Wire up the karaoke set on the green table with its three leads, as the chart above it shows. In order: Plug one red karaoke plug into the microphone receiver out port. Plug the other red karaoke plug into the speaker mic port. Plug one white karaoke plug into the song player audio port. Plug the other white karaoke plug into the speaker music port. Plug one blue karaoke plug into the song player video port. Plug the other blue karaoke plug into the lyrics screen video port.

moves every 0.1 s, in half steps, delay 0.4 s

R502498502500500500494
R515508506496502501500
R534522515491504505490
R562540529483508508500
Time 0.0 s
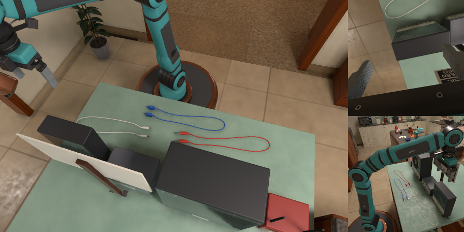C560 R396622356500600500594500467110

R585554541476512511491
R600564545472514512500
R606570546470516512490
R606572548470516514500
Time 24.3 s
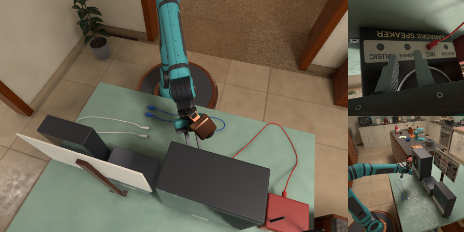C560 R513695327519568429596500526025

R411502543502450502500
R408504545504450503500
R408510545503452505500
R408514547505452505500
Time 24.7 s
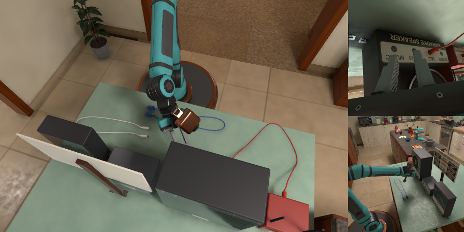C560 R501695333534569437588500547025

R408516547505450505500
R406518547505450505500
R404520546505450505500
R404520548505450505500
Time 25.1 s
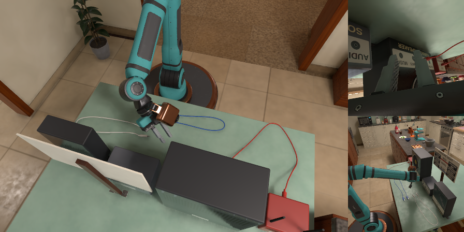C560 R485696340549570449571501570025

R406522549505450507500
R412528546505452507500
R423538541505454507500
R451548531503462505500
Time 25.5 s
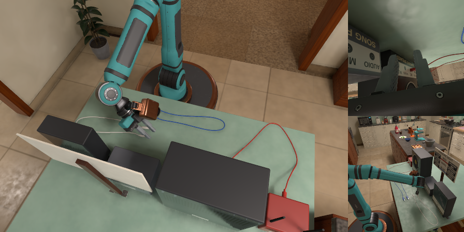C560 R470699347560572466549501587025

R479554519503472505500
R499544510
hold
R504508503502498502500
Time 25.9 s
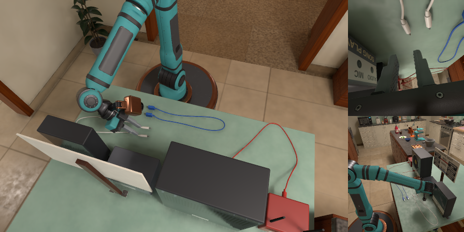C560 R455704354565574484523501597025

hold
hold
hold
hold
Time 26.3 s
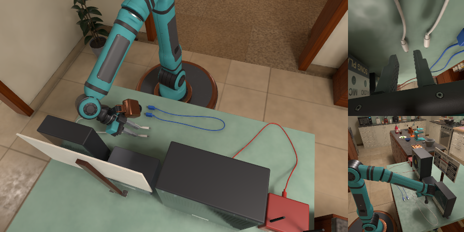C560 R454710356565575490514501599025

hold
R502500500
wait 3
R520512499
R535528495
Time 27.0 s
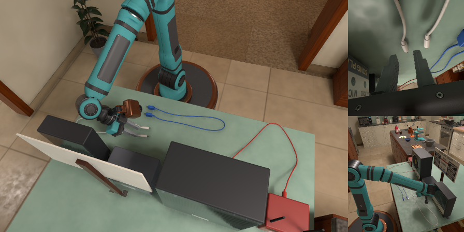C560 R454711356565576491514500599025

R541538494
R531536495
R516522498
R508510501
hold
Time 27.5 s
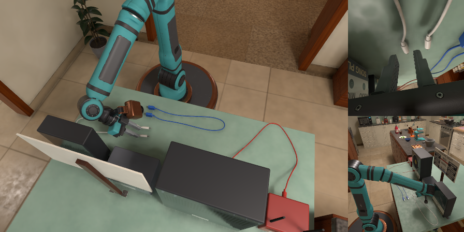C560 R456713355565576491514500599025

R502498502500500498475
hold
hold
hold
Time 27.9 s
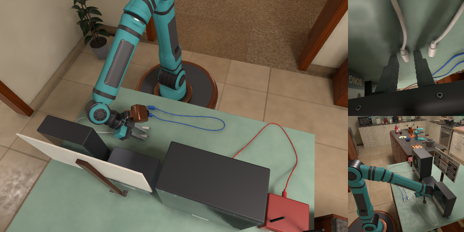C560 R460718355565576491514500599025

hold
hold
R502490500
R502480500
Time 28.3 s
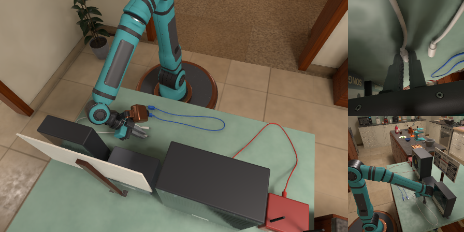C560 R460718355565575491514500599010

R500466500500508502500
R500456498500518502500
R503446496498532500500
R505444493498540500500
R512452490498546500500
R518468487500548500500
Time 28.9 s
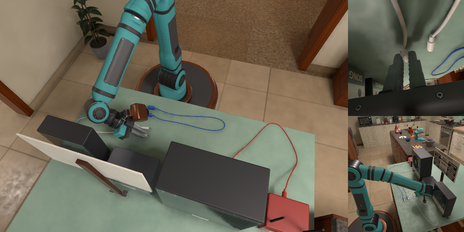C560 R460714354565576490516500599010

R524482485500548500500
R526492486500548500500
R526496486498548502500
R526496486498548502500
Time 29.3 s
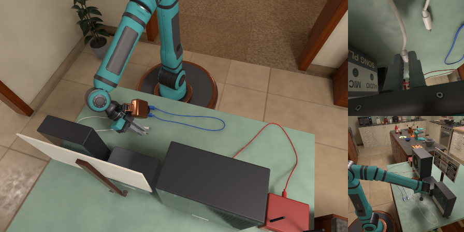C560 R461706353561576475538500593010

R526496486498548502500
R527496484498548500500
R526496486500548500500
R526496486500548500500
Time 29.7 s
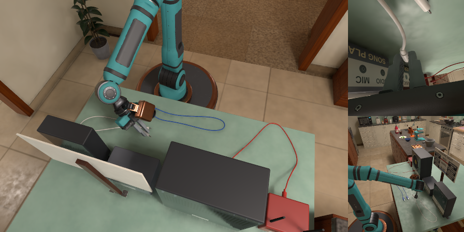C560 R465705350551576460562500579010

R526496488500548502500
R526498488500548502500
R524496487500546502500
R524496489500546502500
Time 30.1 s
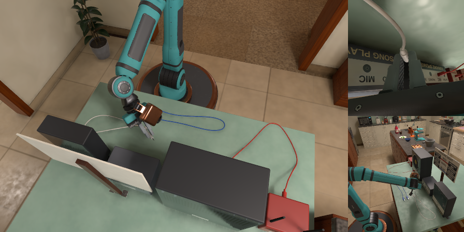C560 R470705347538576447581499558010

R524496489498546500500
R526496490498548500500
R526496490498548500500
R524496489500546500500
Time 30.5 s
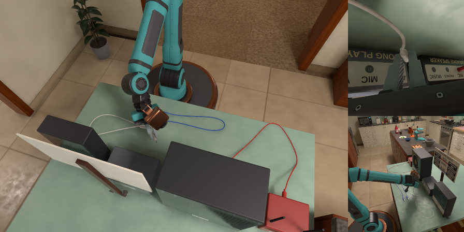C560 R474705345522577440594500534010

R520496487500546500500
R515498482498544500500
R504504470498542500500
R494508459498538502500
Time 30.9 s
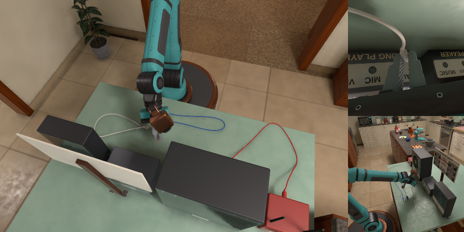C560 R478705343504576436600500507010

R487512454500534500500
R484510457500526500500
R486508472500518500500
hold
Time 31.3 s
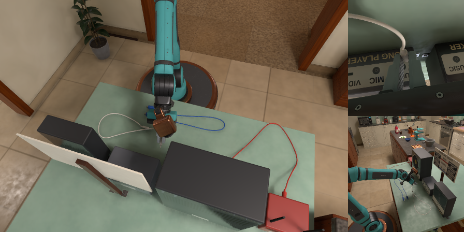C560 R480705339488576436598500482010

hold
hold
hold
hold
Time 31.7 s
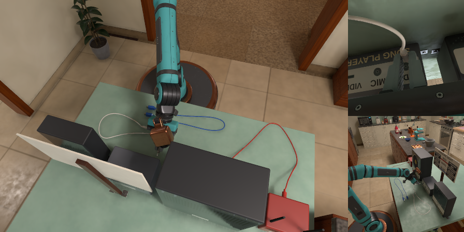C560 R478707332479576439595500468010

R491496495
R481494489500502500500
R480494483
R485496482
R490496482
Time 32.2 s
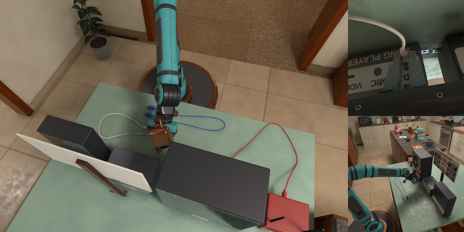C560 R478707332479576439595500467010

R492496483
R492496483
R493498481
R493498479
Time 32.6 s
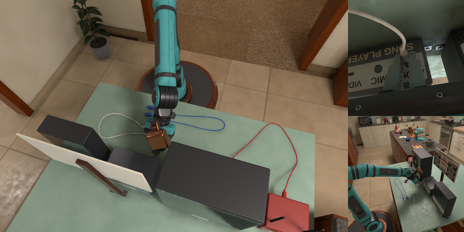C560 R475707329478576439594500467010

R491498478
R494498483
hold
hold
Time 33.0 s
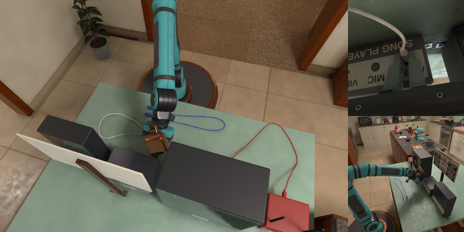C560 R474707326478577440594500467010

R498496498
R501496504
hold
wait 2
R501496504500500500514
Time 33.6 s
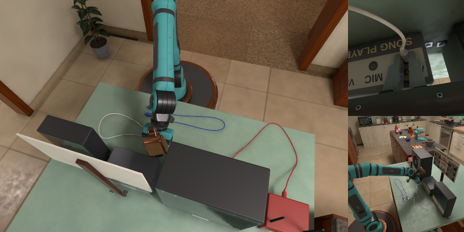C560 R473707325478577440594501466010

hold
hold
R500498502
R504488511498494500500
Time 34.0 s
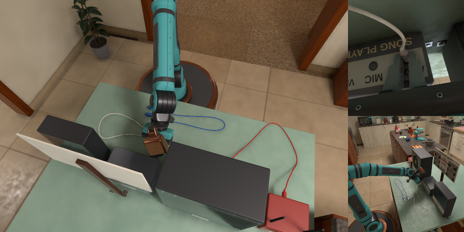C560 R473707325478577439594500467010

R512470530498486500500
R519452551496474501500
R519444565494462501500
R511454564494456501500
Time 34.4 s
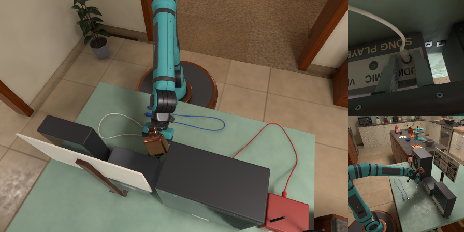C560 R473706325478577440594500467024

R496470554494456499500
R483488544496458499500
R476500537496458499500
R475502535496456501500
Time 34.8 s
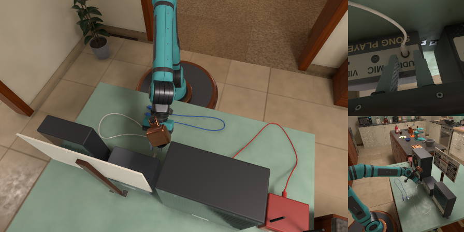C560 R476701332485575436598501478024

R472502536494454499500
R472504538494452499500
R472504540494450499500
R471504542494450499500
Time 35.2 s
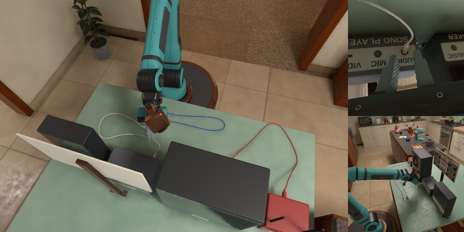C560 R474698340502574432600500503024

R470504542494450497500
R469506544496450497500
R467508544496450497500
R469510546498450498500
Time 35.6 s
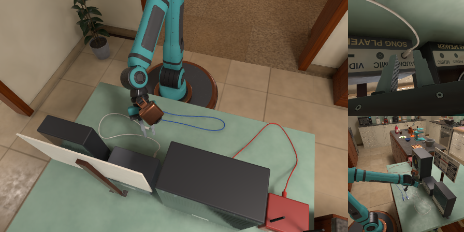C560 R469698346521571433595500530024

R469510548498450498500
R469512548498448498500
R467510548500448498500
R467512548500448498500
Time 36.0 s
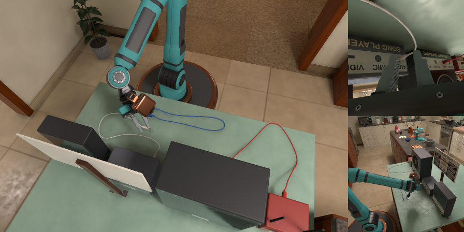C560 R464699353540569440583500556024

R473520545501450496500
R482530538499452494500
R496540526497460491500
R508546513498470490500
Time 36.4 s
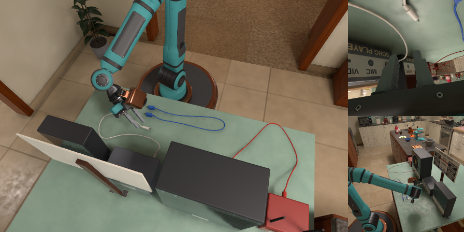C560 R458701360557567452563501577024

R513538506499482492500
hold
hold
hold
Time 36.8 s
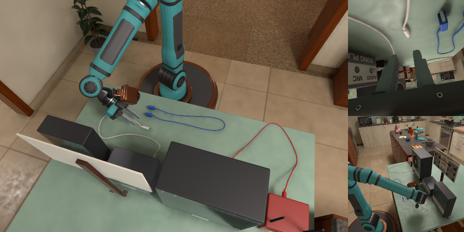C560 R454705367570564468541501591024

hold
R515514494499500496500
R528530488497500491500
R533540485496500489500
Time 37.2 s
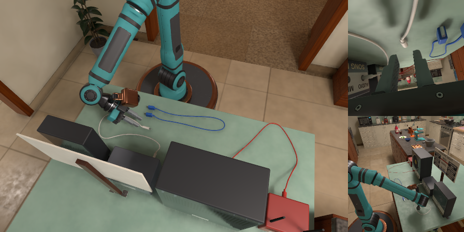C560 R456710367574561474533500594024

R526538490
R515524494
R508510499
hold
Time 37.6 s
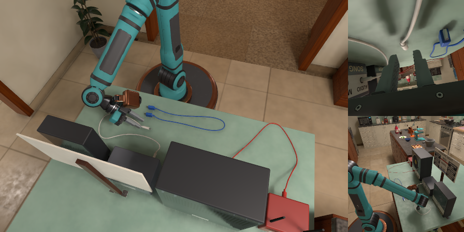C560 R458713366576559473533500594024

R502498502500500500476
hold
hold
hold
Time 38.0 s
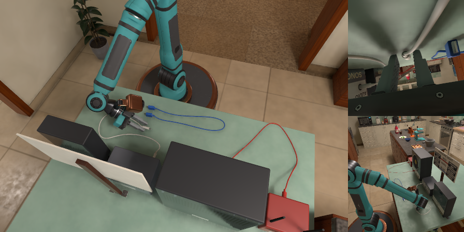C560 R461717365577557473533500594024

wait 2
R502490502
R502478500500502502500
R502458500501508506500
R505442497504516511500
R516434488506526513500
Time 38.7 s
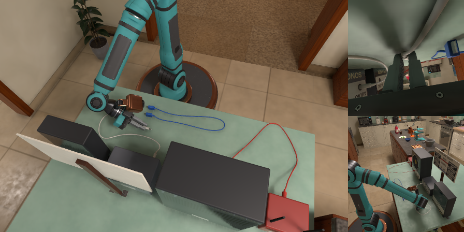C560 R461717365578557473533500594010

R530436478506536513500
R545450470504542511500
R554462466503546507500
R560472462501548504500
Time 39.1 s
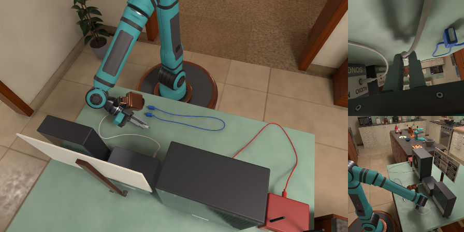C560 R461712365575559470537500593010

R562476461501548504500
R562480461501548504500
R562482461501548504500
R560484462500548502500
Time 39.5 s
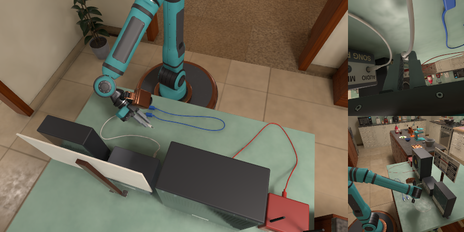C560 R467704360563565458556500583010

R562488463500548502500
R560494464500548500500
R562498465498548500500
R558502466498546500500
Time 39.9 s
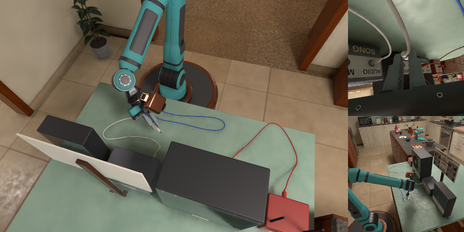C560 R479700352545568443579500562010

R555502468496544499500
R551504471496538499500
R544506476496532499500
R537506479496528499500
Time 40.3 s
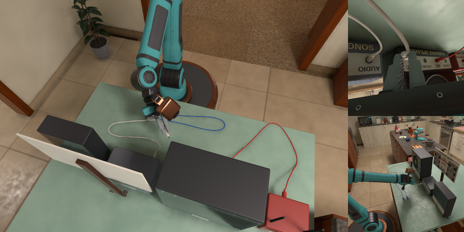C560 R487699347530569434591500541010

R535506481496526499500
R533506483496526499500
R533508483496524499500
R533508485496524499500
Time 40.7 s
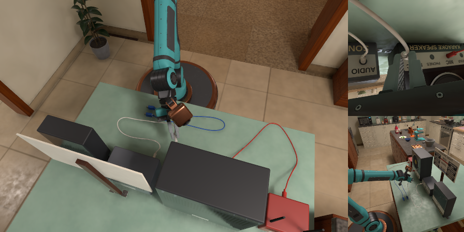C560 R496700342513568428598500519010

R533508483496524499500
R535508481496528499500
R538512477496530499500
R535514469494532501500
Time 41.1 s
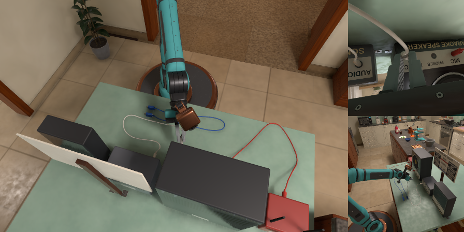C560 R501702339502567425600501504010

R525514453490534502500
R513516441485532504500
R499516439485526504500
R492514448487518504500
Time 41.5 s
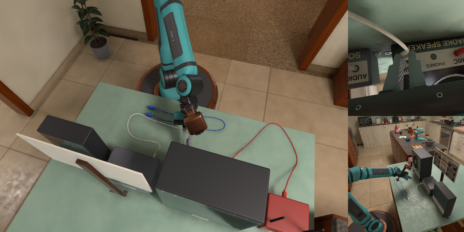C560 R507704335491565425599500489010

R490506470
hold
R498498500498500500500
hold
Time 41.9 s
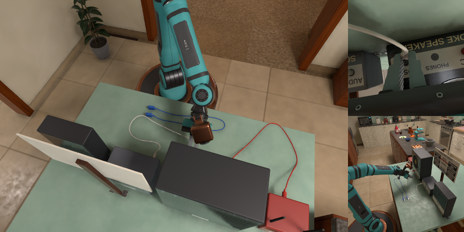C560 R510707327476560424596501471010

hold
R488492496
R479484491
R476482486498502500500
